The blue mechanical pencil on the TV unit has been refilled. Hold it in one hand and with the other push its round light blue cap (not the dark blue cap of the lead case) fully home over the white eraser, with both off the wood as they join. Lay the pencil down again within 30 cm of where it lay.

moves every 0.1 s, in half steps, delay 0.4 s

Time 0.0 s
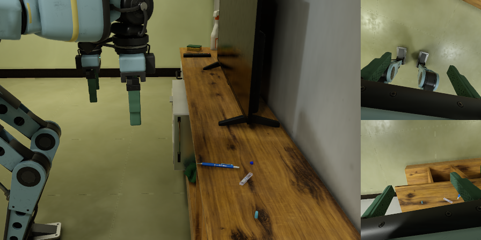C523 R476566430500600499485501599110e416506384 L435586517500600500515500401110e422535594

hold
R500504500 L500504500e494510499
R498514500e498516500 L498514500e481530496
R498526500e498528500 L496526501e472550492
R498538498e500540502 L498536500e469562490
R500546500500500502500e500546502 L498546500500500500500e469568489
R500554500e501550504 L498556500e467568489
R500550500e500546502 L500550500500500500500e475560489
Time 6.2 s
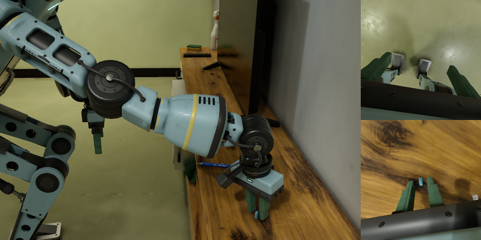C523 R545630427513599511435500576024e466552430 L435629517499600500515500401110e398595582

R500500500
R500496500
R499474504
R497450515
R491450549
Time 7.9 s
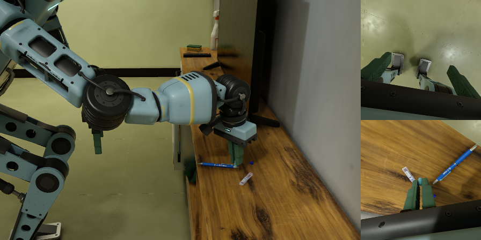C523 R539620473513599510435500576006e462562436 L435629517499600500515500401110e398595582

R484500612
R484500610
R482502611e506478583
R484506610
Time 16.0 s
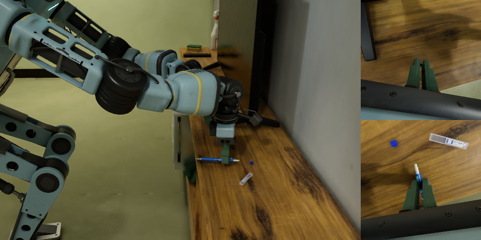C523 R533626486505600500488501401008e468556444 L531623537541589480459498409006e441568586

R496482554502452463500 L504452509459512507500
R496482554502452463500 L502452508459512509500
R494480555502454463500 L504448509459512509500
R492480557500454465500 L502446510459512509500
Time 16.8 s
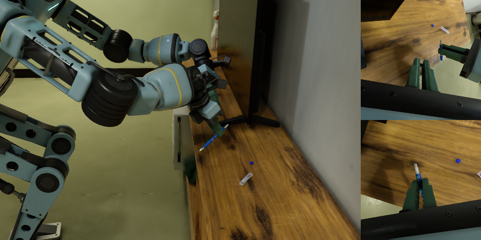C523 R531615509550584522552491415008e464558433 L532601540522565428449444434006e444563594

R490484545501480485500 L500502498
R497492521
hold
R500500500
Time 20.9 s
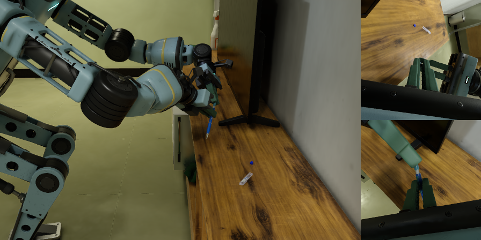C523 R528608529560565546576470442008e463559434 L530599534516553416449432448006e445562590

L497512488
R500500500502500498500 L495514487
R500498502503498497500 L495514487500500502500
L495516485
R502490508503498497500 L494518481
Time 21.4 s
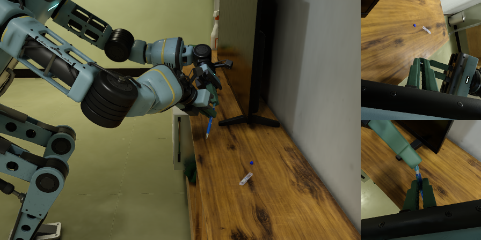C523 R528608529560565546576470442008e463559435 L530599534516552416449432448006e445562589

R500488510505498495500 L489520480
R501486514507496494500 L489522478502504502500
L489520480
hold
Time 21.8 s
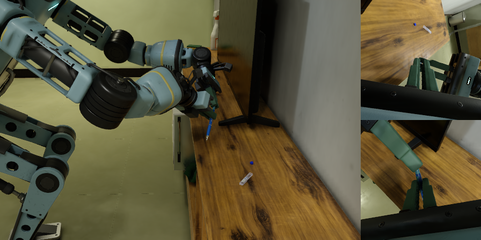C523 R528610527560565546576470442008e463560434 L530602531516552416449432447006e445563588

R502478520
hold
L490514484
R504478520505496497500 L494508491
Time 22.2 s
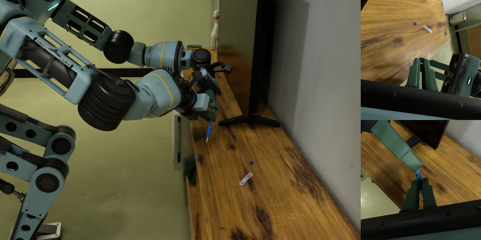C523 R527611526561565546576470442008e462560433 L530603531516553417449432447006e445563587

R502478520503498497500 L496498501498502502500
R502480516502498498500 L499492506
R503486512500498500500 L502488510500500500500
L504490509
R501496504500500500500 L502494508
L501496504
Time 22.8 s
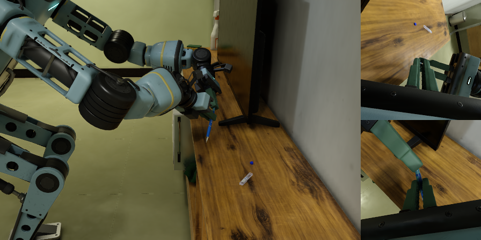C523 R527610527561565546576470442008e463560434 L530602531516552416449432448006e445563588

R500500498
hold
hold
hold
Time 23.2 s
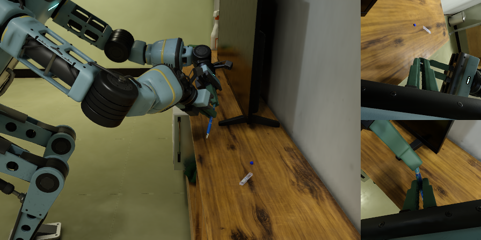C523 R528608529560565546576470443008e464559435 L530600533516552416449432448006e445562589

L500500502500500500520
hold
hold
hold
L500490510
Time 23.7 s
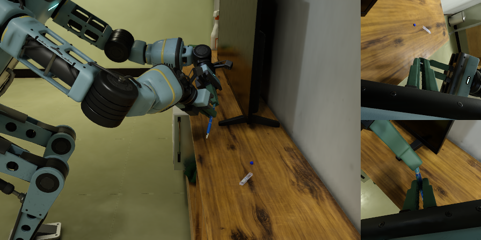C523 R528608529560565546576470443008e464559435 L530599533516552416449432448006e445562589

L502472534
R504502489501510506500 L504458552
R510510469503526516500 L504454556
R514518452507540523500 L501464543
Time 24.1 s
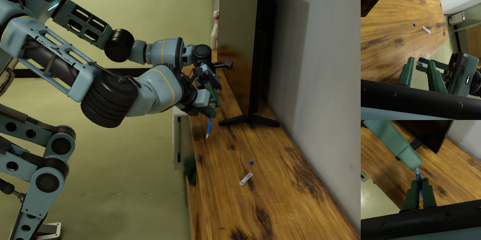C523 R528608529560565546576470443008e464559434 L530599534516552416449432448026e445562589

R515520447508548527500 L500482520
R513520448507552529500
R511518450507554529500
R510518453507556531500
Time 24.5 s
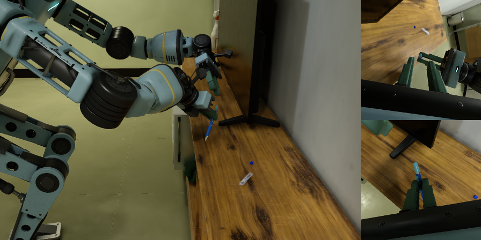C523 R529610524561569539570477433008e463559434 L531591544516552416449432448026e445561595

R508518455507554531500 L500500500
R507516457509554531500
R507516457509554529500
R507516459507554531500
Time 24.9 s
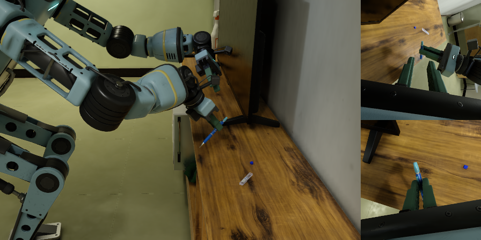C523 R532614513556580521542494409008e462561436 L531590546516552416449432448026e445560597

R505516460507554531500
R505514458509554531500
R506514456509554529500
R507516457507552529500
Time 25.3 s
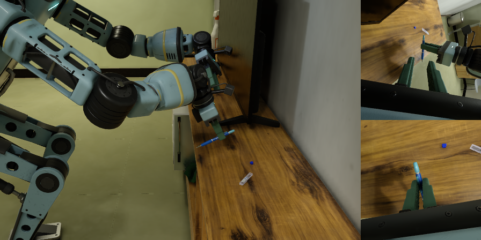C523 R533618504542591506503505400008e463562440 L531590546516552416449432448026e445560597

R506520456507554531500
R507528459508548527500
R508540463507538521500
R506544474503526514500
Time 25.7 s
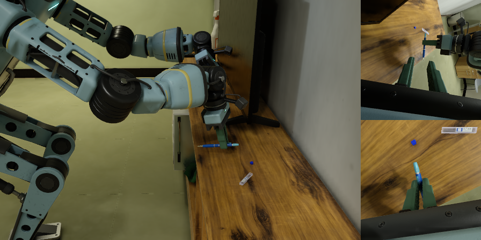C523 R534621495521598499462507408008e465561445 L531590546516552416449432448026e445560597

R503536487
R501522496
hold
R500504500500500500500
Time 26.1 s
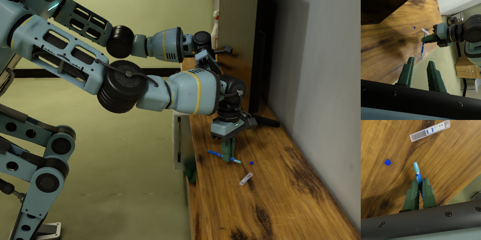C523 R535628486501600500433501426008e467558452 L531590546516552416449432448026e445560597

hold
hold
R500504500500500500521
hold
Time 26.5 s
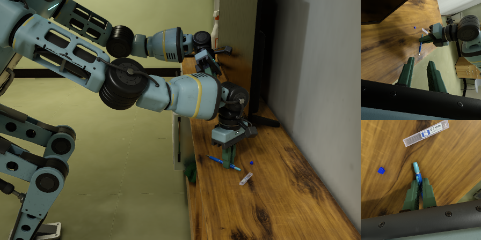C523 R536632485500600500431500427008e468557456 L531589546516552416449432448026e445560597

R500504498
hold
R499494496
R499476496
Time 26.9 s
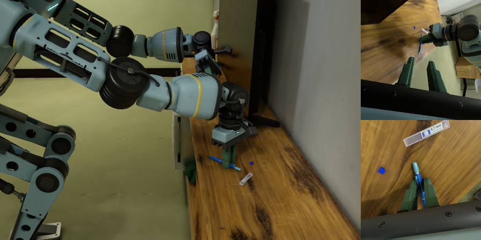C523 R536632486500600500431500427028e468557456 L531590546516552416449432448026e445560597

R500454500
R500438500
R498436500
R500444500
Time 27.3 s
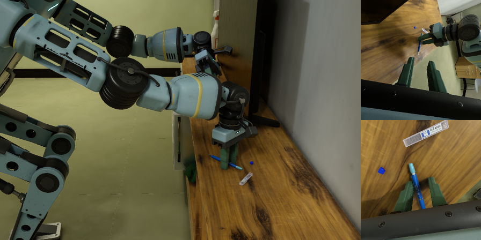C523 R536631485500600500431500427029e468557456 L531590546516552416449432448026e445560597

R500462500
hold
hold
hold
